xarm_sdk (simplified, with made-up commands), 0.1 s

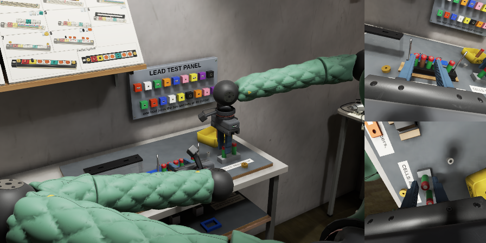R 723 -212 68, 0 1 -100, 98 -18 0, 31. L 690 24 106, 97 -18 -17, -18 -98 0, 41. Camera -71 626 656, 72 -58 -39, -64 -77 -3
right.set_servo_cartesian([722.6, -212.0, 68.4, 180.0, -0.5, 79.4])
right.set_gripper_position(242)
left.set_servo_cartesian([690.2, 23.7, 106.2, -178.8, -80.0, -11.5])
left.set_gripper_position(320)

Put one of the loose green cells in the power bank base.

right.set_servo_cartesian([722.7, -211.9, 68.6, 180.0, -0.5, 79.4])
right.set_gripper_position(109)
left.set_servo_cartesian([690.4, 23.6, 106.2, -179.2, -80.0, -11.0])
